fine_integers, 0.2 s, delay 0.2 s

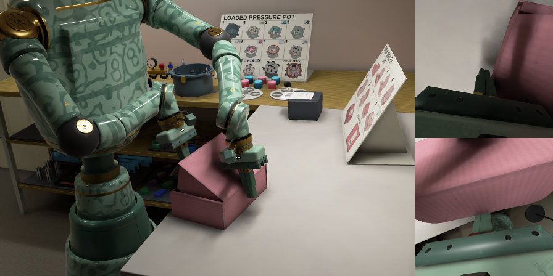R 363 -2 865, 33 -1 -94, 2 -100 1, 0. L 557 -3 834, 20 0 -98, -98 -3 -20, 0. Base. Camera 1154 -1006 1480, -54 75 -38, 83 55 -8
36261,-221,86454,30887,281,5256,0,55651,-295,83449,-21520,20849,-2201,0,0,0,0

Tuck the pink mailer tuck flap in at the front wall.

36881,-171,86609,30969,258,4820,0,55559,-326,83403,-21531,20851,-2194,500,1,-4,2
